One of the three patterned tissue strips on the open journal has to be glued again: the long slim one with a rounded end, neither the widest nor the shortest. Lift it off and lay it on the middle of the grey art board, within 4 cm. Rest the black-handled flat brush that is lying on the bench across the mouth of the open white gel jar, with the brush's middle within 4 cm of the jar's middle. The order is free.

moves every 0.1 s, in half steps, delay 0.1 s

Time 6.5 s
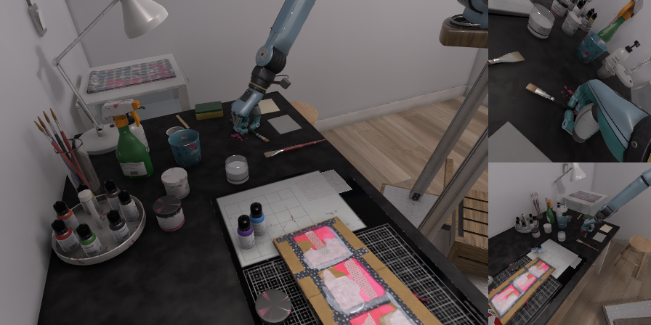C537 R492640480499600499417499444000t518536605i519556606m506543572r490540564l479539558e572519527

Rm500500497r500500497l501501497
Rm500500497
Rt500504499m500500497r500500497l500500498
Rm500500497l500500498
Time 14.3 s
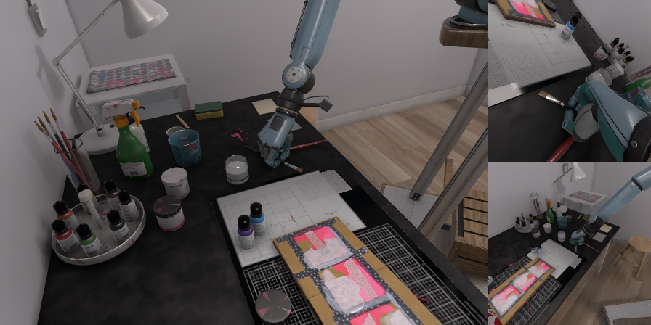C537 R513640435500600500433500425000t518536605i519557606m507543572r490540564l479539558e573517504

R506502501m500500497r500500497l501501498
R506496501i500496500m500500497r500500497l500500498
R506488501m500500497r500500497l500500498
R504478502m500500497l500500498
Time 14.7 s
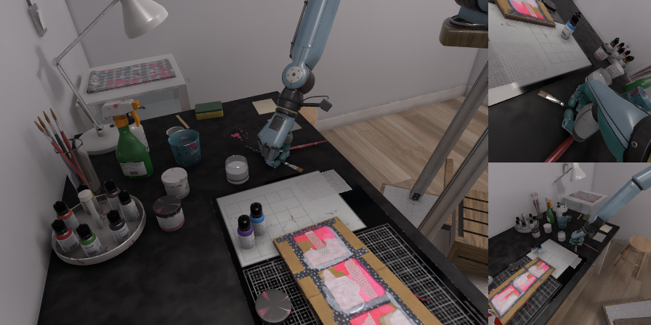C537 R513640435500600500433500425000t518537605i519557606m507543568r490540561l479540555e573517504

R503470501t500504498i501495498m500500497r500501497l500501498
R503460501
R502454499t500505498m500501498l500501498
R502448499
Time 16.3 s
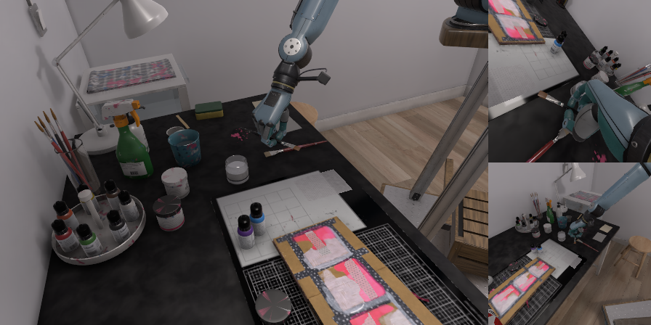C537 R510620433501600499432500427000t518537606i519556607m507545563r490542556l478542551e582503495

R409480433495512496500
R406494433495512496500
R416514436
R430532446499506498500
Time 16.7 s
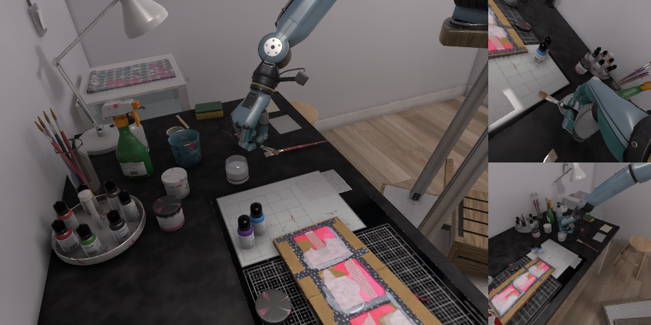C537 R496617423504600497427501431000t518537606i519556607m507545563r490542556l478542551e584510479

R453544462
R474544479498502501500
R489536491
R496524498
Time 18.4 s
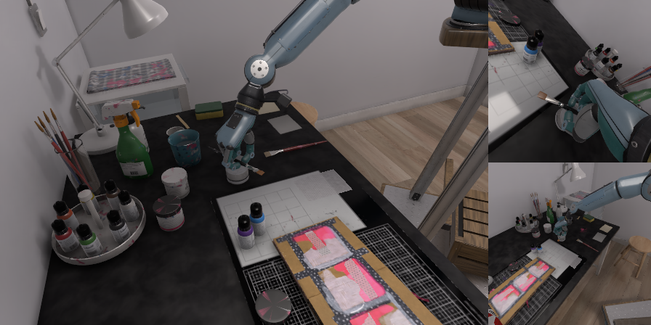C537 R488626417504600495426500433005t517532605i519560606m507544563r490542557l478541551e580527472

R503500501t500495502i498506502m499500506r500499506l501499505
R504490502t500497502i499502502m500500506r500499507l501499506
R504476502t500500501i500499500r500500505
R504456502t500506498i501493498m500500501r500501500l501500500
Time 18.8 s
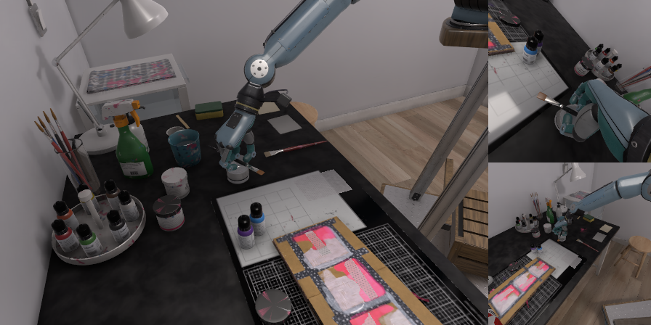C537 R487626417504600495426500433013t517528606i517567608m506544571r490540564l479539557e580527472

R503436501t501511495i502489495m500500497r500500497l501500497
R503424501t501510496i502490496r500500497e519458489
R503422501t500496502i499503502m500500502r500500502l500500502e521458488
R503442501t500493504m500500502r500500502l500500502e516470492
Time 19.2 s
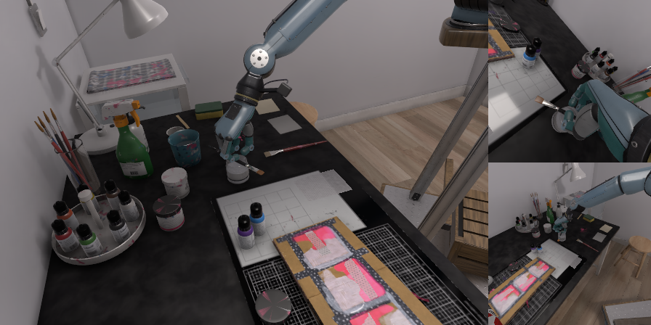C537 R488618417504600495426500433000t518536603i519558604m506544571r490540563l479539557e582522472

Rm500500502r500500502e509482499
Rt500498501m500500501r500500501l500500501
Ri500501500
Rm500500501
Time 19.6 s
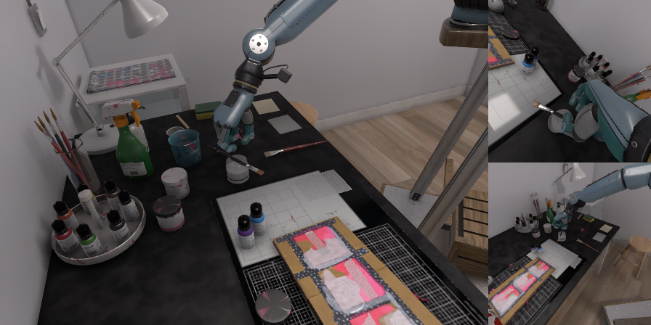C537 R488612417504600496426500433009t518530607i518564608m506543573r490540565l479539559e584519471

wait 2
Rt500497504i499504506
Rt500486513i497517515
Rt501472517i497531516
Rt500468513i499534509
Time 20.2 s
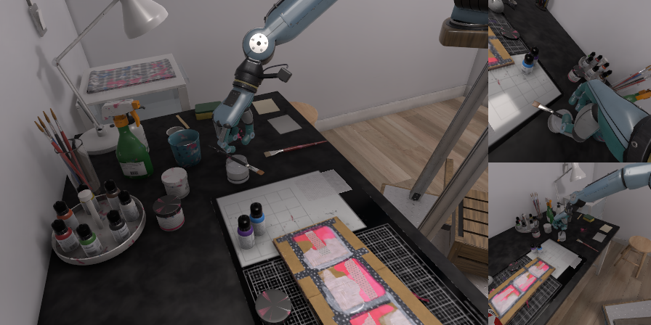C537 R488611417504600496426500433016t518525612i516571616m506543574r490540566l479539560e584519471

Rt500474504
Rt497486499i501510498
Rt497492498
hold
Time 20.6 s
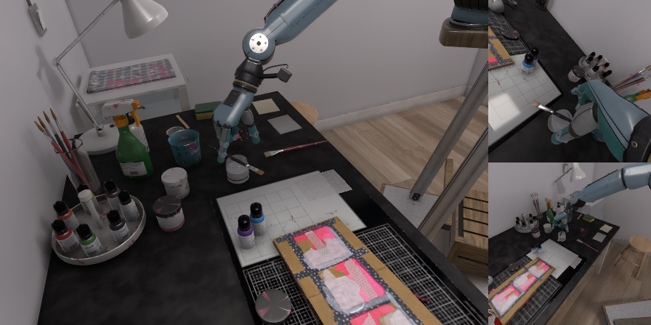C537 R488611417504600496426500433065t518493625i515604624m506543574r490540566l479539560e584519471

Ri500503499
Ri500499500
R508484490t500504501i500496501
R518466473500498500500t500507502i500493501
R539456443498494501500t500510501i500493499
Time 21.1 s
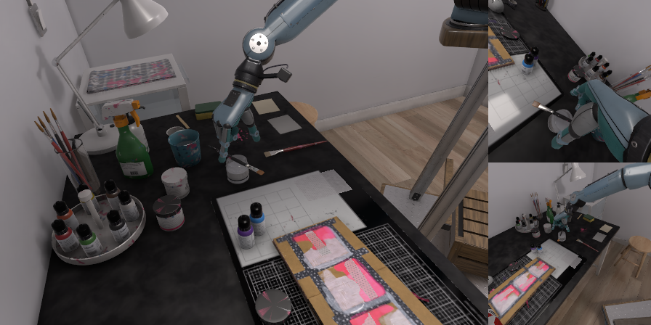C537 R488611417504600496426500433068t515488623i515598626m506543574r490540566l479539560e584519471

R559460412499490503500t500511501i500495499
R575474386498486504500t500511500i500497498
R585484365497480507500t500510500i500496499
R592492358497478507500t500510500i500493500
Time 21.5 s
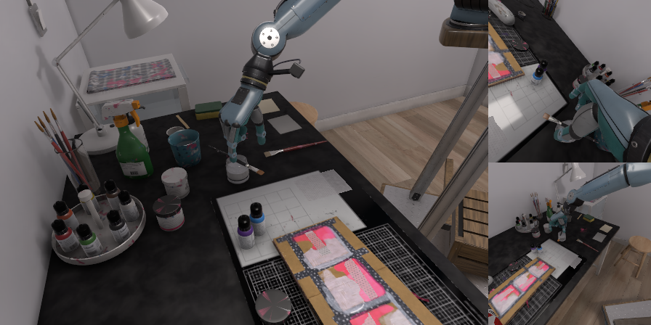C537 R493606408504600495428500430052t515500625i515590626m506543574r490540566l479539560e589515466

R596496353496476508500t500510500i500490500
R596496353496474508500t500499500i500498500e542512438
R596498353496472508500t500508499i500490499m500500499r500500499l500500499
R595498351496472508500t500499500i500498500m500500501r500500501l501500500
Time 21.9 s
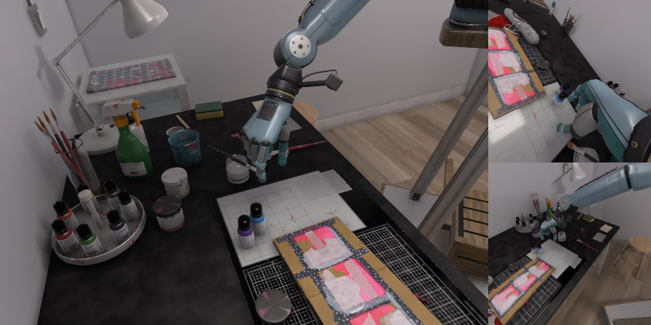C537 R508605384501600494438495422036t515512625i515581626m506543574r490540566l479539560e595515458

R595498351496472508500t500503500i500497500r500500501l501500500
R596498353496474508500t500501500i500498500m500500501r500500501l500500501
R595502354494476506500t500513498i501487498m500500498r500500498l500500499
R590512362494478506500t500501500i499500500m500500499r500500499l499500500
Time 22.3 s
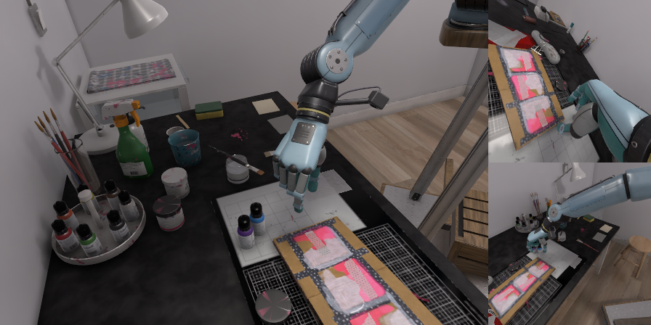C537 R520605364498600492449492414033t515513625i515578625m506543575r490540567l479539559e601520448

R584530374496480505500t500503500i500501500
R565548400498484504500t499495501i499507501m500500501r500500501l500500501
R545560434498490504500t500498500
R524556464l501500500
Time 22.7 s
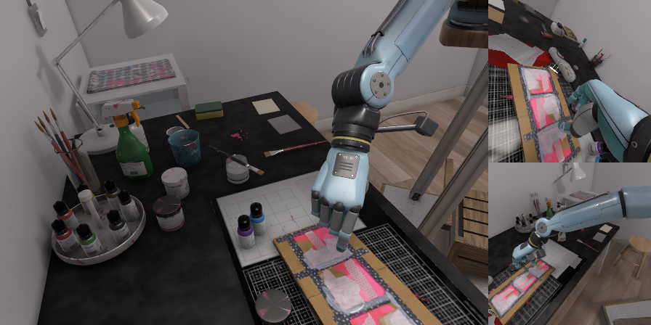C537 R534609341496599490461489409027t515518624i515575625m506543574r490540566l478539560e606531439

Ri500501500
R507516496498498501500
hold
hold
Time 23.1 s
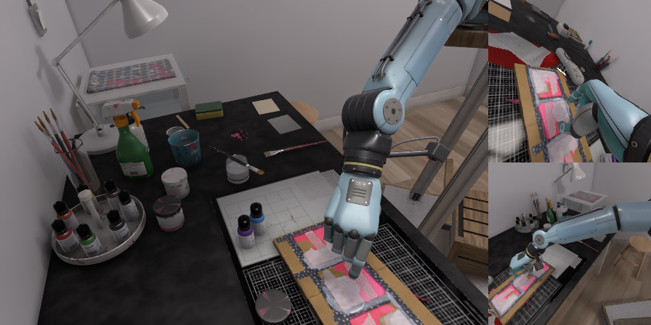C537 R537616336495599489463488408029t515516624i515578625m506543574r490540566l479539560e607538437

R501498502
hold
R498504501
R497516502
R495528503
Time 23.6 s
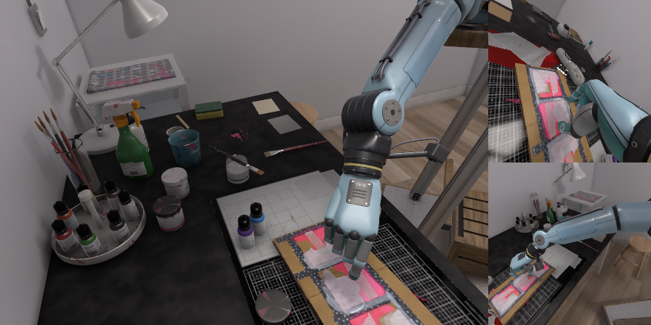C537 R537616336495599489463488408029t515516624i515578625m506543574r490540566l479539560e606538437

R495538503499502498500
R497540502
R499538503
R501532502
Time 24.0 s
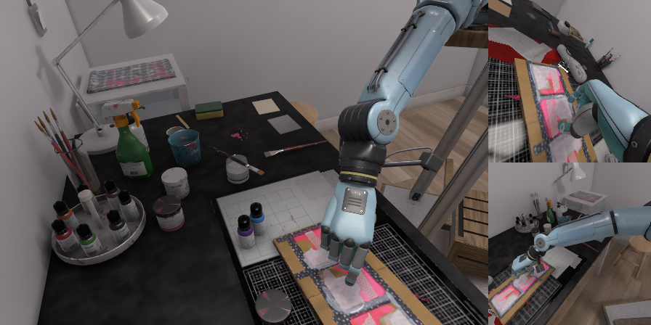C537 R536622337496599489463488408029t515516624i515578625m506543574r490540566l479539560e605543437

R501530502
R503524501
R503520501
R503512501
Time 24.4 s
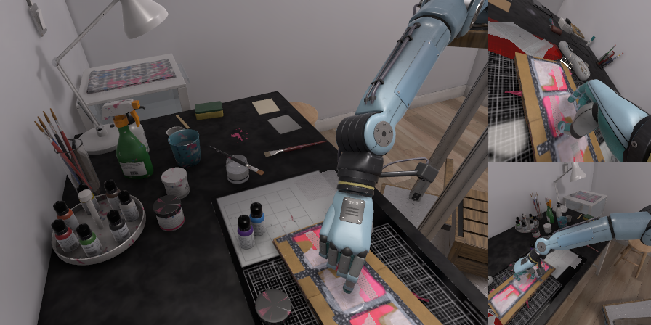C537 R536627337496599489462488408029t515516624i515578625m506543574r490540566l479539560e605547437

R501506502
hold
hold
R507506507
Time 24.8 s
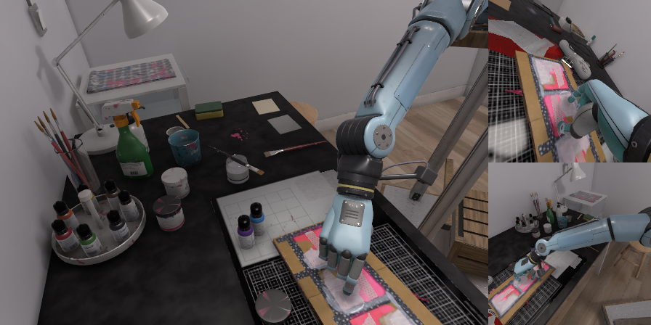C537 R536628337496599489462488408030t515516624i515578625m506543574r490540566l479539560e605548437

R515504512
R521504517e504454502
R526504521t500497501
R527504523
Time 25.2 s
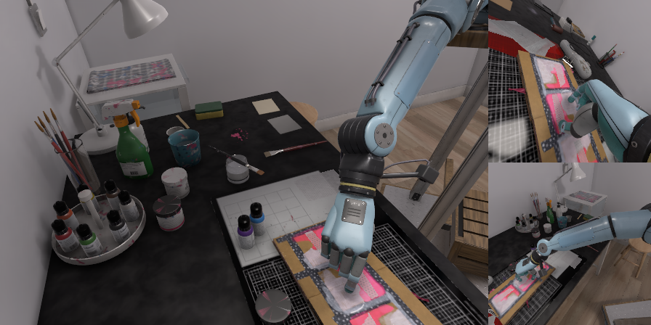C537 R538628338496599489462488408026t514519624i515578625m506543574r490540566l479539560e605545437

R526502521t501495501
R520494515t502494501
R514484510500498500500t502493501
R511474505504488499500t502494500
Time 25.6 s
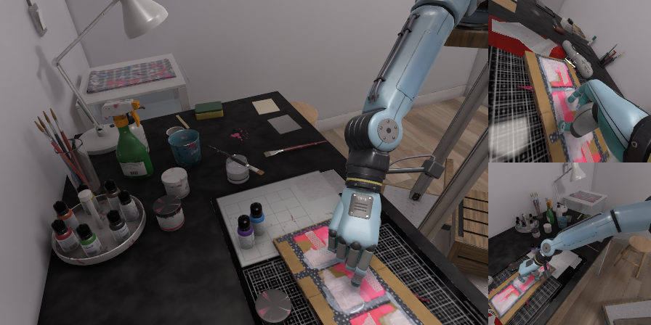C537 R541628341496599489462488408029t515517625i515578625m506543574r490540566l479539560e605537438

R508466502506478498500t500498500
R509462499509468496500t500502499
R509464499508462494500
R509464499510460493500
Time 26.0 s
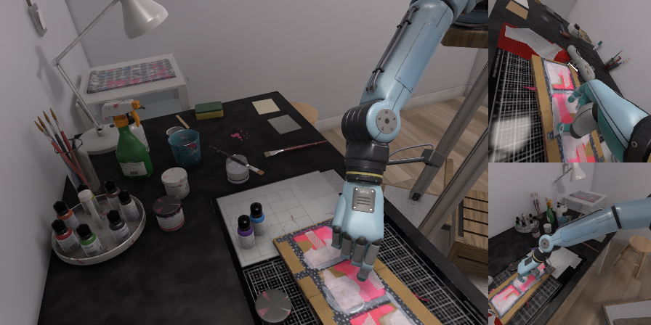C537 R542623341498600491473491404032t516514625i515578625m506543574r490540566l479539560e604536439

R510466501508462494500t499501500
R508472502507472496500
hold
hold
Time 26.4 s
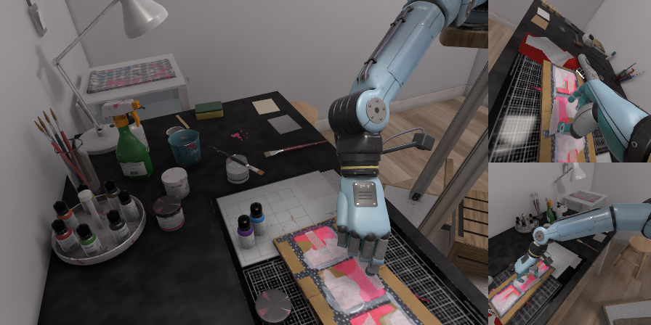C537 R543619341502600496489496401030t515515624i515578625m506543574r490540566l479539560e602542440

hold
hold
hold
R508506502501490504500
R514514503499478510500
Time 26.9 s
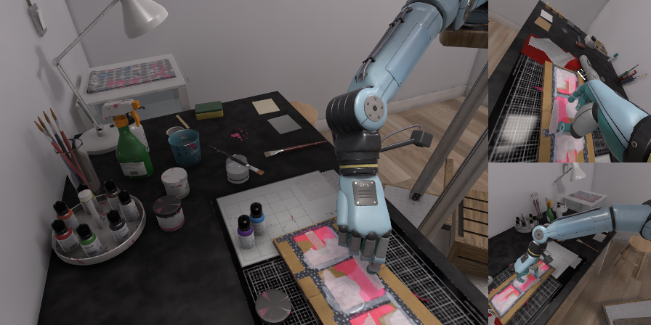C537 R543618341503600496492497400030t515516624i515578625m506543574r490540566l479539560e602544440

R518524502500466514500
R517528503498464516500
R514532503499470513500
R511534502499480510500
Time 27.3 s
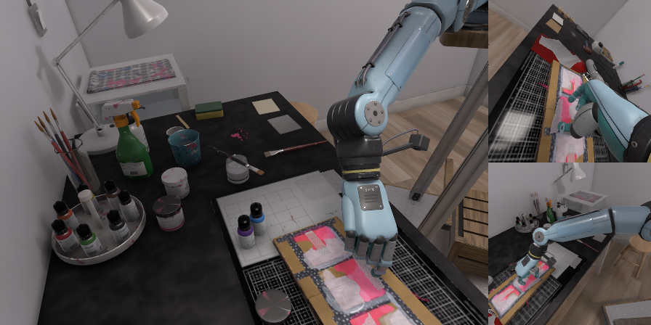C537 R545621341498600497504497400030t515516624i515578625m506543574r490540566l479539560e601546440

R508534504
R507528503
R504522502500498500500
R503516501
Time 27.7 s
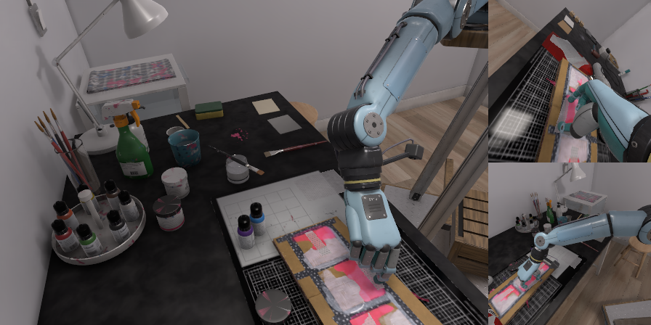C537 R546627341493600496515497401030t515516624i515578625m506543574r490540566l479539560e601549440

R501514502
R501512502
R502514503
hold
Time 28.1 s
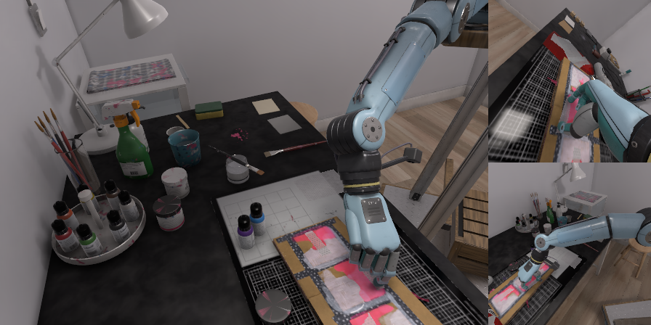C537 R546628341494600495515496401029t515516624i515577625m506543574r490540566l479539560e601551440

Ri500502501
R502512503
hold
Ri500503500
hold
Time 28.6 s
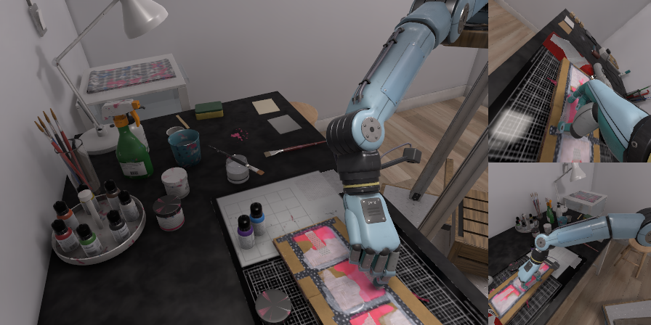C537 R546628341494600494515495401029t515515624i515576625m506543574r490540566l479539560e601552440

Rt500502500i499499500
Rt500505500i499496500
R502510503
R501508504i500496500
Rt501505500
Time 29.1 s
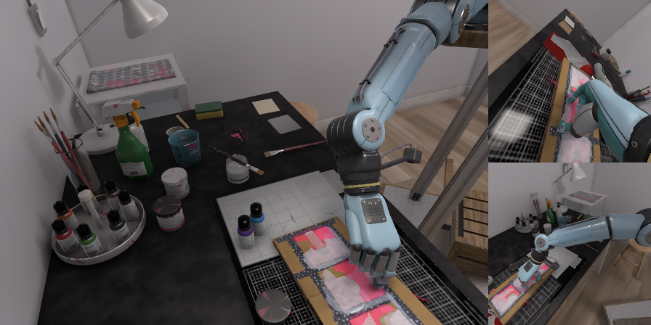C537 R546628341494600495515496401027t514517624i515575625m506543574r490540566l479539560e601552440

Rt501505500i501496500
R503506505
Rt500505500
Rt500505500
Rt500505500i500495500
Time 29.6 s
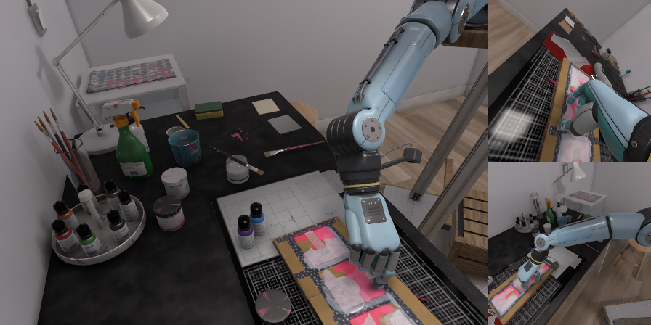C537 R546628341494600495515496401023t515522625i515575625m506543574r490540566l479539560e601552440

R502506503t500505500
Rt500506500i500495500
Rt500506500i500494500
R502504503t500506500
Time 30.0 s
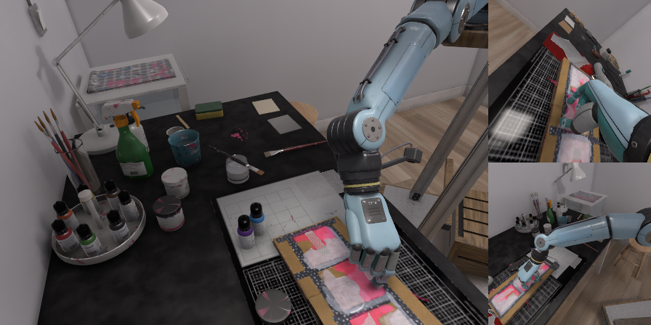C537 R546628341494600495515496401019t515525625i515574626m506543574r490540566l479539560e601551440

Rt500507499i500494500
Rt501506499i501493499
Rt501506500i501492500
Rt500504500
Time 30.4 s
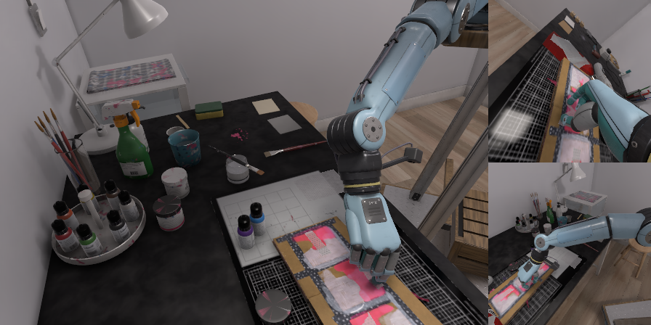C537 R546628341494600495515496401009t515533624i514571626m507543574r490540566l479539560e601551440

R502504506t500503500i501493500
R502504506t500505500i501491499
Ri501490499
Rt500504500i501491499
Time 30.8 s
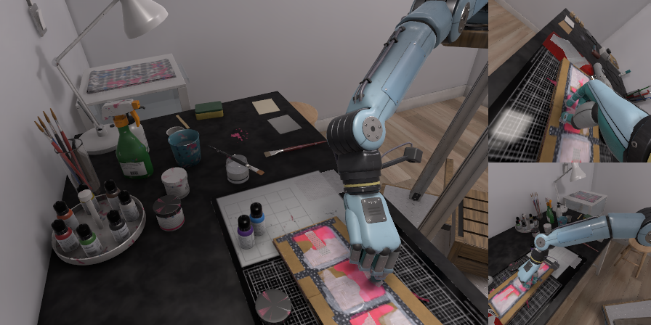C537 R546628341494600495515496401002t515538625i515566626m507543574r490540566l479539560e601551440

Rt500505500i501492500
Rt500506500i501492500
Rt500506500i501491499
Ri502489498
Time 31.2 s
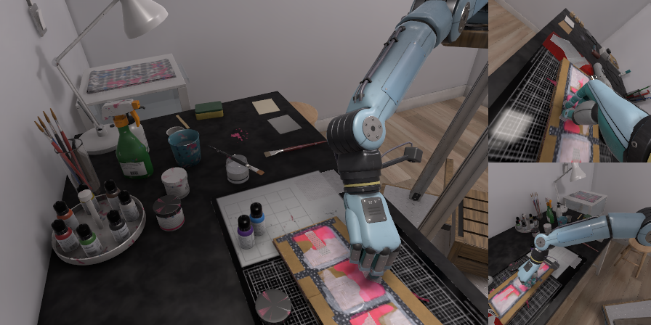C537 R546628341494600495515496401000t515543625i515560627m507543574r490540566l479539560e601551440

Rt500503500i502490498
Rt500504499i501492498
Rt500512496i502486495m500500499r500500499l500500499
R502496503t501519493i503480492m500500497r500500497l500500497
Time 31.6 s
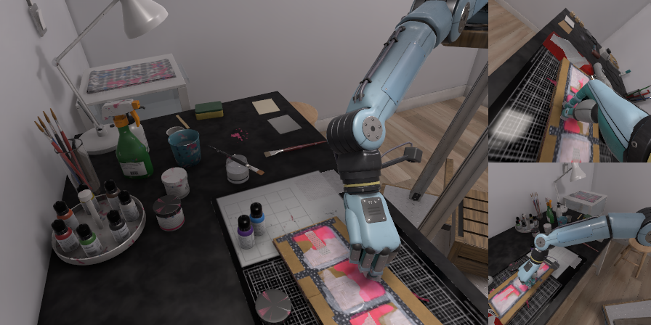C537 R546628341494600495515496401000t515543626i516558627m506544574r490540566l479539560e601551440

R502484503t502521492i504477491l501500497
R502468503t502519493i504478492m500500497r500500497
R502448503t502518493i504479492m500500497r500500497l501501497
R502436503m500500497
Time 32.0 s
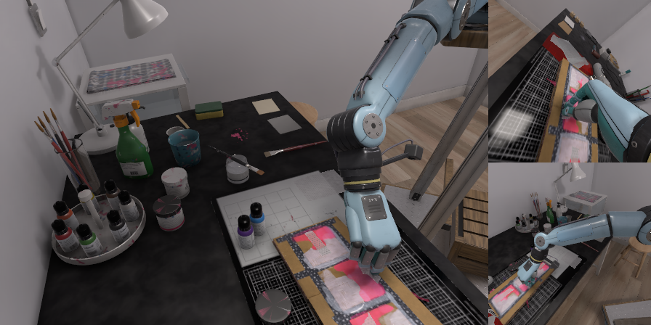C537 R546626341494600496515497401000t517545625i518558627m506544571r490540563l479539557e601550440

R501432502t499517494m500500497r500500497l500500498
R503446501i499482493m500500497r500500497l500500498
R503464501m500500497l500500498
Rm500500497r500501497l500501498
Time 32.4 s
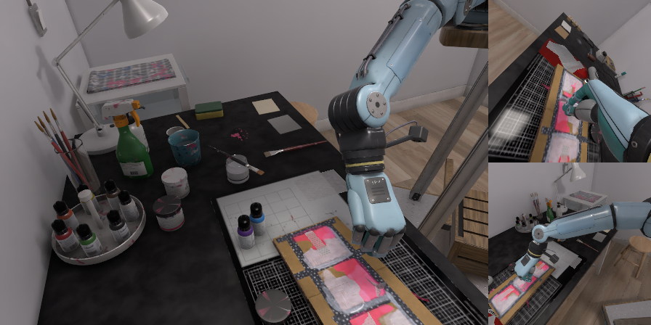C537 R546617341494600496515497401000t511548624i520551625m506545568r490540559l479540553e601542441

Rt505514495i499488495m500500497
Rt504496500i496501500m500498499r499502501l500501501
Ri497501500m500498502r499500504l500500504
Rt505496500m500498505r500500506l500499505
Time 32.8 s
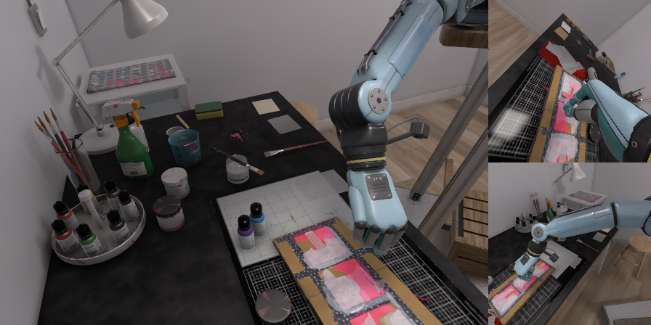C537 R546616341494600496515497401000t510546624i517553626m506545567r490541558l479541553e601541441

Rt506507498i501491497m500500501r500500501l500500501
Rt506505499i501495498m500500498
Rt505505499
R503498498499498503500t505502499i501498499m500500499
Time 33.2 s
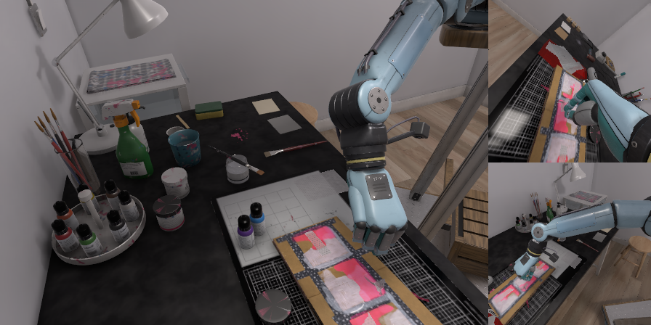C537 R546616341494600496515497401000t510543624i517551625m506544568r490541561l478540555e601541441

R508502490498494508500t504494500i499506501m500500502r500500502l501500501
R514504478496488515500t504482501i498517501m500500506r500498503l500500502
R519508471494482523500t504479501i498520501m500500506r500498504
R519510468493478526500t501483500i499516500m500499504r500499503l500500502
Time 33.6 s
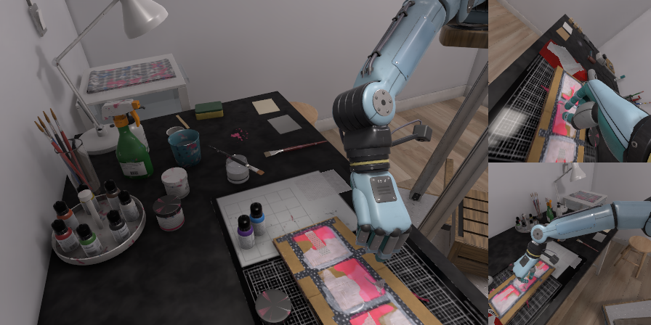C537 R547616339490599495519497402004t514533625i516561626m506544571r490540563l478540556e602541440

R518514469492476532500m500500502
R514518471492474532500r500501501l500500502
R510526476493476529500r500501501e511512488
R502530482495478525500l500499501
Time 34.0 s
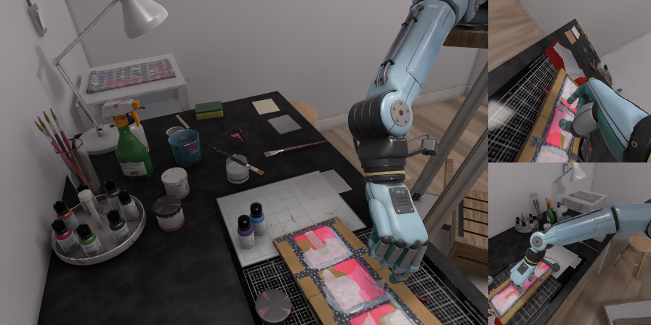C537 R549618335477597490530497405022t515521624i515573626m506543574r490540565l478540558e604541439

R497534488495486518500r500500501
R492536491t500501500
R489536495l501499501
R491530497
